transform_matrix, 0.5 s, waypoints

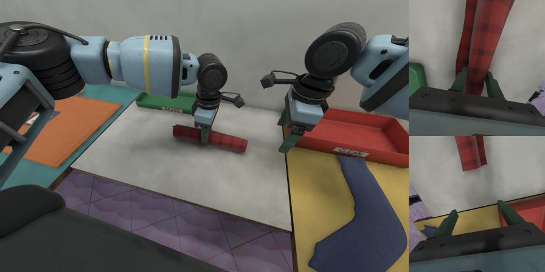R 542 -103 112, 0 1 -100, 100 1 0, 90. L 546 114 37, -6 1 -100, -100 -1 6, 40. Base. Head 17 49. Camera 222 23 413, 63 19 -75, 29 -96 0
right matrix: -0.012 1.000 -0.002 0.542 1.000 0.012 0.005 -0.103 0.005 -0.001 -1.000 0.112; gripper: 0.090
left matrix: 0.012 -0.998 -0.061 0.546 -1.000 -0.013 0.011 0.114 -0.012 0.061 -0.998 0.037; gripper: 0.040
base: 0.000 0.000 0.000
head: 0.298 0.854

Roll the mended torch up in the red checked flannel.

right matrix: -0.011 1.000 -0.002 0.542 1.000 0.011 0.006 -0.103 0.006 -0.001 -1.000 0.112
left matrix: 0.006 -0.878 -0.479 0.551 -1.000 -0.009 0.004 0.113 -0.008 0.479 -0.878 0.034; gripper: 0.055
